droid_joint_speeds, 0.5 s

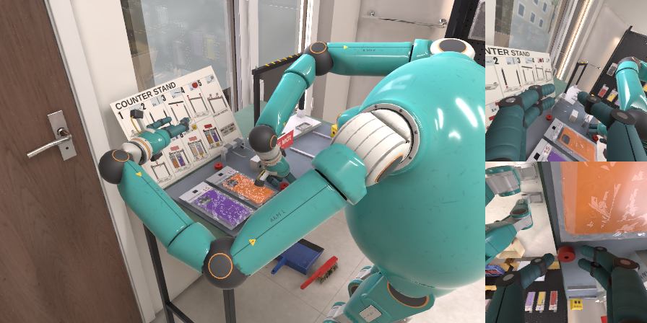R joints 107 4 -100 82 -81 89 -82, 330 50 31, 0 -45 -89, 100 -1 0, 37, tips 0 -27 145, 12 29 146, -12 26 146. L joints 32 50 12 88 -55 75 -134, 513 282 278, 33 -94 -7, -89 -33 32, 33, tips 0 26 146, 12 -25 146, -12 -25 146. Torso joints 468. Base. Camera -175 793 713, 56 -62 -55, -75 -66 -3

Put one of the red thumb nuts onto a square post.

[-0.06, 0.40, 0.09, 0.50, -0.24, -0.42, 0.14, 0.70, 0.000, 0.000, 0.000, 0.000, -0.006, -0.001, 0.000, 0.000, 0.000, 0.00, 0.00, 0.00, 0.00, 0.00, 0.00, 0.00, 0.73, 0.000, 0.000, 0.000, 0.000, 0.000, 0.000, 0.000, 0.000, 0.000, 0.000, 0.000, 0.000, 0.000]
